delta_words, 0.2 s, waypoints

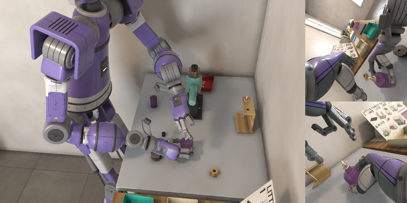R 82 1031 931, 70 47 54, 61 0 -80, 46, tips 15 16 124, 24 77 126, 6 77 125, -10 43 56. L 93 919 923, 48 87 -14, 15 7 99, 93, tips 15 6 124, 24 -100 125, 6 -103 125, -10 -41 66. Base. Camera 1075, -3 65 76, 100 5 0

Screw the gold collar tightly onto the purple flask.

R right 0 close 15t501515498i499493499m500493499r500500500 L right 25 down 28 near 29 ccw 9 tipleft 8 close 17t500493500i500509500m500512500r500500500 B500500500
